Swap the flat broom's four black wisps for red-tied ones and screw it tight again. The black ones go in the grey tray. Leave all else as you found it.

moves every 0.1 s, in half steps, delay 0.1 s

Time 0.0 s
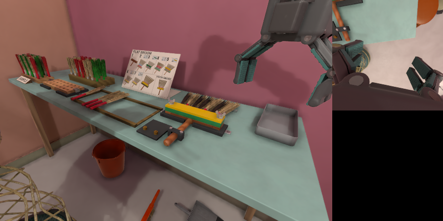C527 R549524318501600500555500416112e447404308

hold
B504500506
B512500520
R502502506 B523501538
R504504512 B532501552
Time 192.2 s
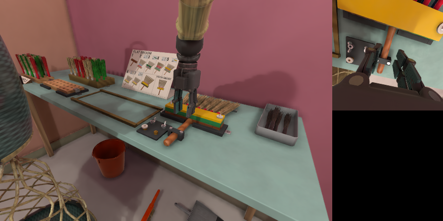C527 R515566381501600501584499446040e502435287

R426532511e501490548
R452528507
R474520504
R490512502
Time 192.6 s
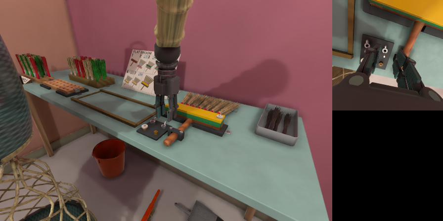C527 R500573384501600500584499446040e501432297

hold
hold
hold
hold
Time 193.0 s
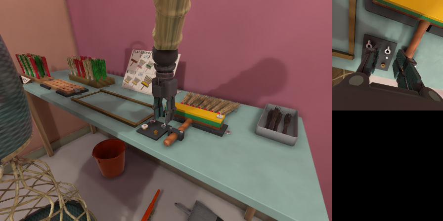C527 R498574384501600500584500446040e502432299

R500512500500486500488
R498526500500474500500
R498534500500478500500e516524512
R500532502500486500500
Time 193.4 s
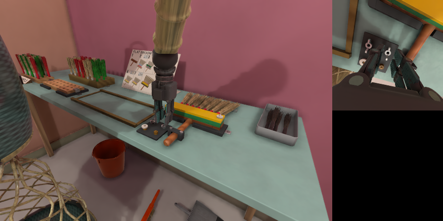C527 R498578384500600500590500456028e503434300

R500526500
R500516500
R498508500
hold
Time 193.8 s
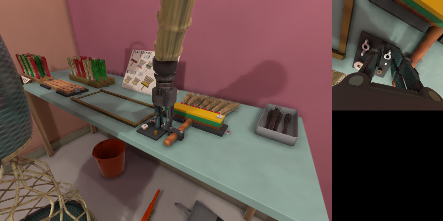C527 R498583384500600500591500460028e506437302

hold
R500500500500500500472
hold
hold
hold
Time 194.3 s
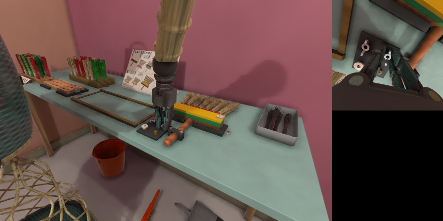C527 R498583384500600500591500460012e506437303

hold
hold
R500484502500498500500
R502468502500492500500
R512450502500474500500e493496458
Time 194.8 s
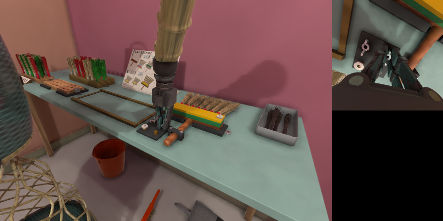C527 R498582384500600500592500460012e505437302

R526442504500452500500e499508442
R540450507500430500500e509524442
R548462509500416500500e513534452
R552470511500412500500e515538460
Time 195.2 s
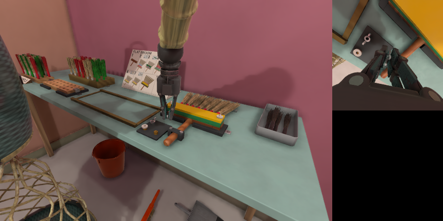C527 R504571385500600501600500492012e505438291

R550472509500410498500e516538466
R550474507500410498500e514534472
R552480507500410500500e516540476
R556488505500410500500e522554472
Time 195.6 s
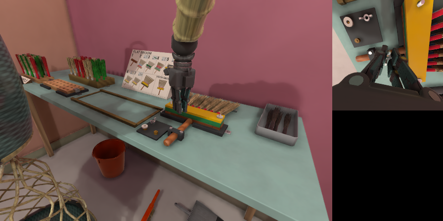C527 R515565387500600501583499555012e508446283

R558496503500410498500e520550478
R560498501500410498500e516542486
R558498501500410500500e514536490
R556498501500410500500e512530494
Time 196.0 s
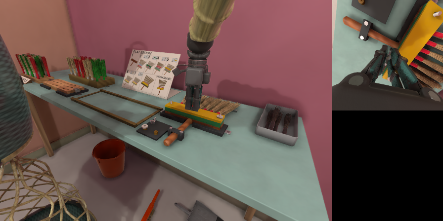C527 R528563387500600500531499595012e512456278

R558500501500410498500e510526494
R558500501500410498500e510526498
R558498503500410500500e512530498
R558500501500410500500e516548492
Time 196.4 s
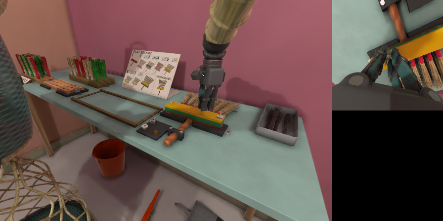C527 R540563387500600500465500594012e515462277

R556506499500414498500e516548494
R550512499500424498500e512536500
R530512502500450500500e508524502
R512510502500476500500e506520500
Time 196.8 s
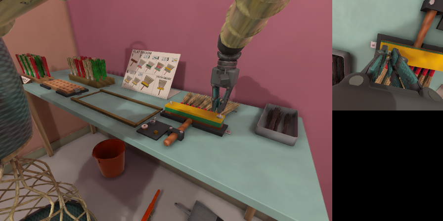C527 R553564387500600500417500556012e518471277

R502504500500490498500
R500502500
hold
hold
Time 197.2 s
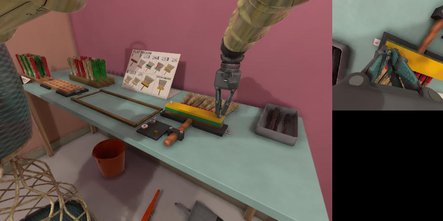C527 R554566387501600500411501546012e518474277

hold
R498502500
R498506502
R498510502
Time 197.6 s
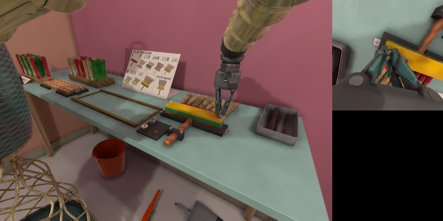C527 R554566387501600500411501546012e519474277

R498510500
R498498500
hold
hold
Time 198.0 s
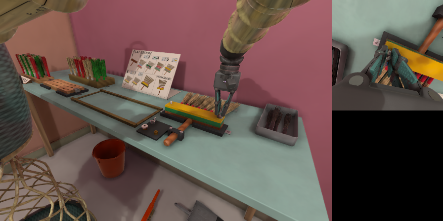C527 R554567387501600500411501546012e519474278

hold
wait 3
R500500500
hold
R500500500
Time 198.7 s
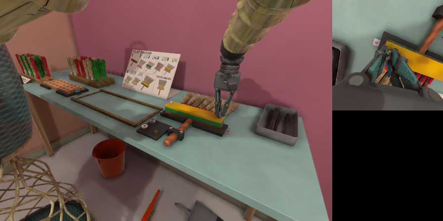C527 R554567387501600500411501546012e519474278

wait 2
R498500502
R496500502
R496500500
R498500498
hold
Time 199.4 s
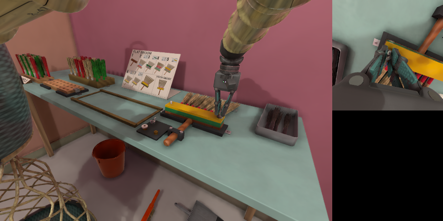C527 R554567387501600500411501546012e519474278

R500498498
R502498500
hold
R498500502
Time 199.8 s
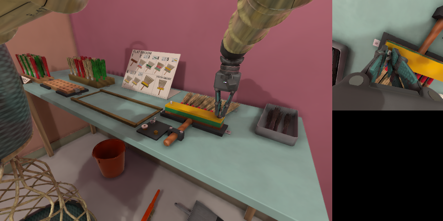C527 R554568387501600500411500546012e519474277

R498502502
R498506502
R498506502
R500506502
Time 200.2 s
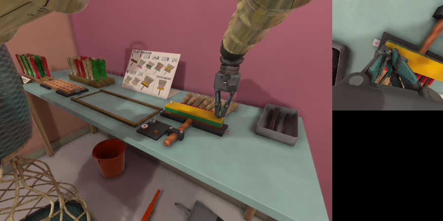C527 R554568387501600500411500546012e519474278

R500504502502500500500
hold
hold
R500504502500542500500
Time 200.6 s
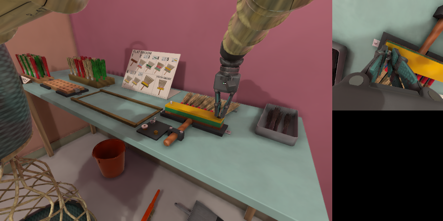C527 R554569387500600500411500546012e519474278

R500504502500586500500
R498506502502606500500e490454520
R498506502502610500500e479408548
R500504502500612500500e477408552
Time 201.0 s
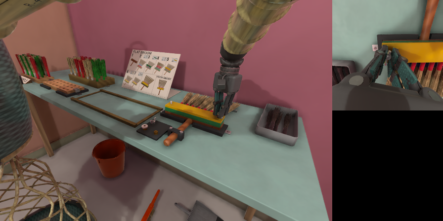C527 R554569387500600501444500583012e518469280

R500504502498610500500
R500504502500608500500
R500504500500608500500e488466528
R500504502498610500500
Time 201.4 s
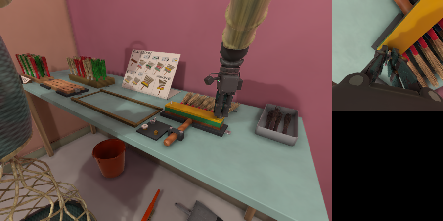C527 R554569387500600501521499598012e514454288

R500504502500612500500e486464534
R500504502500614500500
R500504500500614500500e481458542
R500504500500614500500
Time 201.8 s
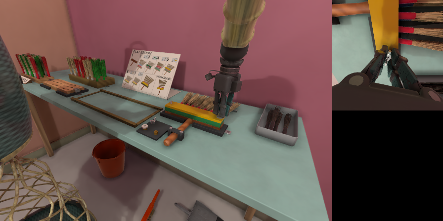C527 R554569387500600501586499551012e511446296

R500504500500614500500e479458550
R498504502500614500500
R498504502500614500500e473458560
R498504500500614500500
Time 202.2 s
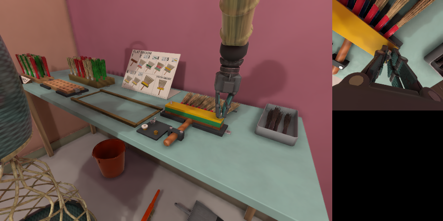C527 R554569387501600501595500470012e506436306

R498504500500614500500
R498504500500614500500e469466572
R498504500500614500500
R498504500500612502500
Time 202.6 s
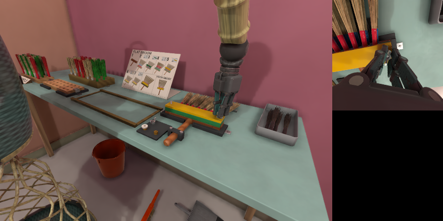C527 R554569387501600501540500409012e499428320

R498504500500612502500
R498504500498614500500e463482579
R498504502498614500500
R498504502500614500500
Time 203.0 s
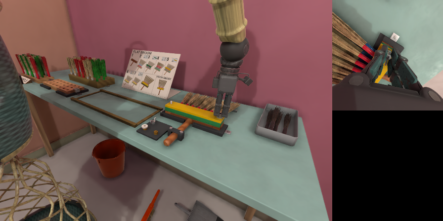C527 R554569387501600501459501409012e492422336

R498504502500612500500
R498504502500612500500
R498504502500614500500e465504578
R498504502500614502500
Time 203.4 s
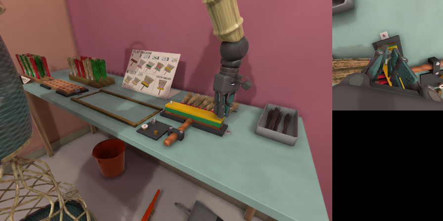C527 R554569387501600501405501469012e483420353

R498504502500612502500
R498504502500612500500e463518581
R498504502498614500500
R500504502498584500500
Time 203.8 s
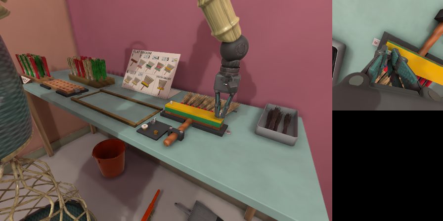C527 R554569387501600501414500550012e476422368

R500504502500538500500
R500504502500510500500
hold
R500500502
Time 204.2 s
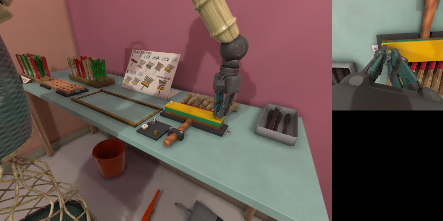C527 R554569387501600501439500579012e472425377

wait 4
R500500500500500500500
hold
hold
hold
